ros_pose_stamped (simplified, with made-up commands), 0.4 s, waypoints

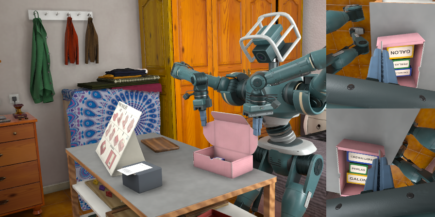R 362 -136 174, -5 7 -100, -88 -47 1, 2. L 341 150 175, -3 -8 -100, 96 -29 -1, 2. Base. Camera 1399 977 503, -58 -80 -16, -81 59 -5
right_pose: {position: {x: 0.3618, y: -0.1362, z: 0.1744}, orientation: {x: -0.858, y: 0.512, z: 0.039, w: 0.019}}
right_gripper: {position: 0.0015}
left_pose: {position: {x: 0.3406, y: 0.1498, z: 0.1752}, orientation: {x: 0.803, y: 0.594, z: -0.037, w: 0.023}}
left_gripper: {position: 0.0015}
base: {forward: 0.0000, left: 0.0000, turn_left: 0.000}

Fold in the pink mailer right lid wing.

right_pose: {position: {x: 0.3873, y: -0.1118, z: 0.1706}, orientation: {x: -0.975, y: 0.207, z: 0.080, w: 0.002}}
right_gripper: {position: 0.0000}
left_pose: {position: {x: 0.3715, y: 0.1317, z: 0.1738}, orientation: {x: 0.946, y: 0.319, z: -0.060, w: 0.009}}
left_gripper: {position: 0.0000}
base: {forward: 0.0001, left: -0.0001, turn_left: 0.000}
